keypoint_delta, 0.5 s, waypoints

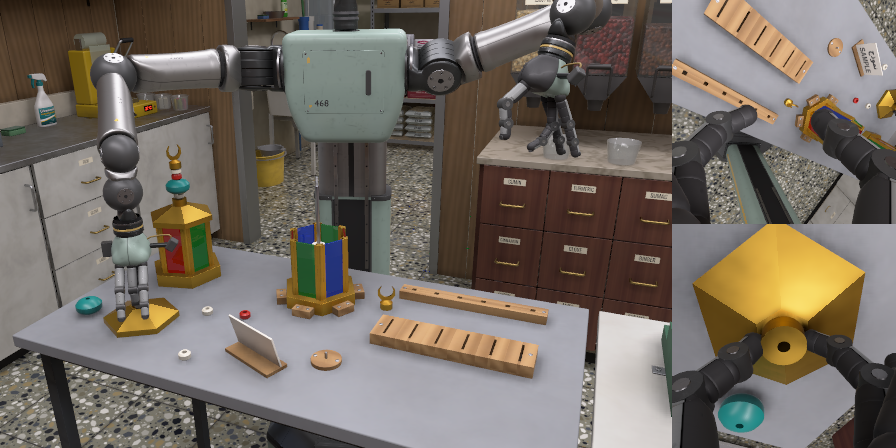R -434 594 1134, 1 100 -4, 18 -4 -98, 25, tips 0 -23 144, 23 85 142, 0 20 146, -23 85 142. L 330 245 1062, -37 90 -22, -90 -41 -14, 40, tips 0 30 145, 23 -103 129, 0 -28 147, -23 -102 129. Base. Camera 1489, -1 36 93, 100 2 0

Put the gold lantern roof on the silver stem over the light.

R523446505500498486501500517t500522491i500496501m500466484r500496501 L500500500496498499504502501t500500500i500501500m500499500r500501501 B500500500
